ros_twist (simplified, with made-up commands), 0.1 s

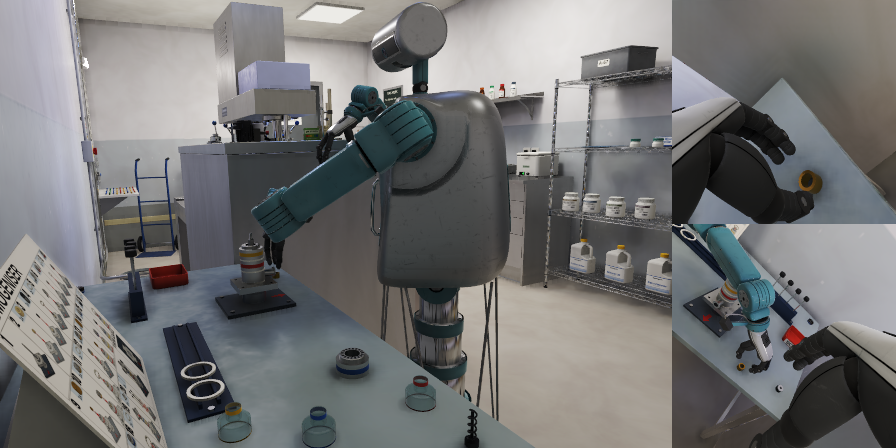R 332 -228 348, 0 0 -100, 70 71 0, 96, tips 15 -12 123, 21 106 124, 4 106 125. L 492 -62 48, 0 1 -100, -70 71 0, 41, tips 15 -19 124, 24 -74 125, 6 -75 125. Base. Camera -109 1109 393, 32 -93 -18, -95 -32 -3

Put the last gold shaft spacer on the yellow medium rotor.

right_twist: {linear: {x: 0.000, y: 0.000, z: 0.000}, angular: {x: 0.00, y: 0.00, z: 0.00}}
right_gripper: {position: 0.096}
right_thumb: {thumb_x: 0.000, thumb_y: 0.000, thumb_z: 0.000}
right_index: {index_x: 0.000, index_y: 0.000, index_z: 0.000}
right_middle: {middle_x: 0.000, middle_y: 0.000, middle_z: 0.000}
left_twist: {linear: {x: -0.001, y: -0.003, z: -0.009}, angular: {x: 0.00, y: 0.00, z: 0.00}}
left_gripper: {position: 0.040}
left_thumb: {thumb_x: 0.000, thumb_y: 0.000, thumb_z: 0.000}
left_index: {index_x: 0.000, index_y: 0.000, index_z: 0.000}
left_middle: {middle_x: 0.000, middle_y: 0.000, middle_z: 0.000}
cmd_vel: {linear: {x: 0.000, y: 0.000}, angular: {z: 0.00}}
